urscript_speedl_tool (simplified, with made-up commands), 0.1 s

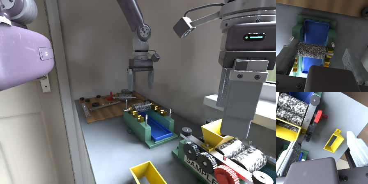R 147 93 203, 0 100 0, -44 0 -90, 94. L 11 154 598, -1 100 0, 89 1 45, 89. Base. Camera 304, 0 28 96, 100 0 0

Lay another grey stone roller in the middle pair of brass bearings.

right: speedl(in_tool([0.000, 0.000, 0.000, 0.00, 0.00, 0.00]), a=5)
right: rq_move(0)
left: speedl(in_tool([0.190, 0.012, 0.050, 0.01, 0.01, 0.36]), a=5)
left: rq_move(12)
set_base([0.000, 0.000, 0.00])
